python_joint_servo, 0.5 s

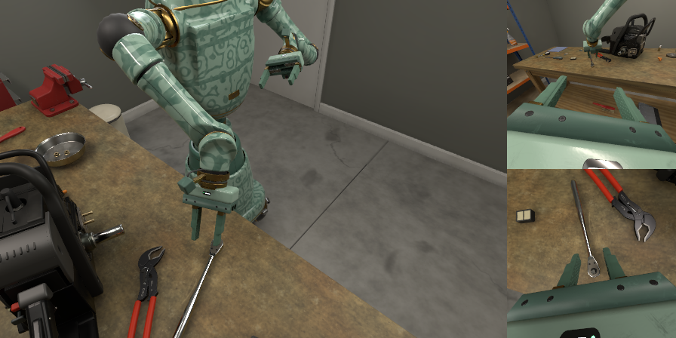R joints -55 138 21 81 99 -59 -55, 563 -519 955, 23 -49 -84, -92 -39 -3, 42. L joints 38 31 -49 135 -149 50 -23, 385 -45 1084, 36 -91 -19, -91 -29 -31, 88. Torso joints 339. Camera 922 -755 1537, -49 55 -68, 75 66 -2
right.servo_j([-0.966, 2.409, 0.363, 1.421, 1.726, -1.022, -0.967])
right.gripper.move(0.042)
left.servo_j([0.658, 0.549, -0.863, 2.364, -2.609, 0.867, -0.404])
left.gripper.move(0.088)
torso.move(0.339)

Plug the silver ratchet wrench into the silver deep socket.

right.servo_j([-1.017, 2.425, 0.400, 1.364, 1.713, -1.022, -1.018])
left.servo_j([0.640, 0.547, -0.865, 2.355, -2.610, 0.840, -0.410])
torso.move(0.340)
